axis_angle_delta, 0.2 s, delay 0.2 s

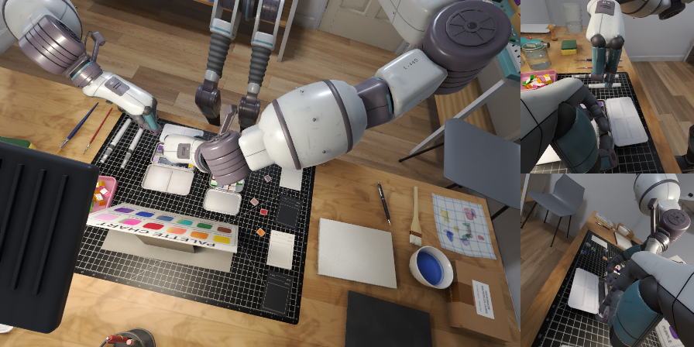R 574 -106 65, 4 20 -98, 17 96 20, 0, tips 29 54 100, 26 60 154, 8 54 93. L 584 12 42, -52 -1 -85, -19 98 10, 1, tips 24 -41 133, 28 -69 136, 9 -55 79. Base. Camera 948 177 654, -49 5 -87, -21 96 17

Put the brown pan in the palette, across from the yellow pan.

right position: 0.0 0.0 0.0; thumb: 0.0 0.1 0.0; index: 0.0 -0.1 0.0; middle: 0.0 0.0 0.1
left position: 0.0 0.0 -1.6; rotation: -0.50 -0.59 0.64 0.1; gripper: 0.0; thumb: 0.1 -0.5 -0.2; index: 0.1 0.5 -0.2; middle: 0.0 0.0 0.0
base: 0.0 0.0 0.0
